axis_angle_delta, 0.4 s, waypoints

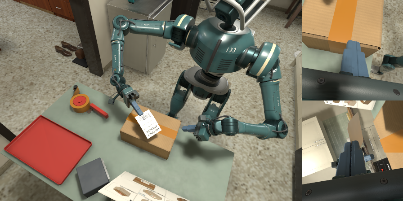R 520 -170 205, 39 90 -18, -16 -12 -98, 0. L 449 39 155, 9 -74 -67, -99 -12 0, 0. Base. Camera 910 78 893, -55 -28 -79, -51 86 6

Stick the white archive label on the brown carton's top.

right position: -5.9 -0.6 -1.8; rotation: 0.12 -0.21 0.97 31.7; gripper: 0.0
left position: -1.7 -4.9 1.8; rotation: 0.99 0.11 0.05 13.3
base: 0.0 -0.1 0.0
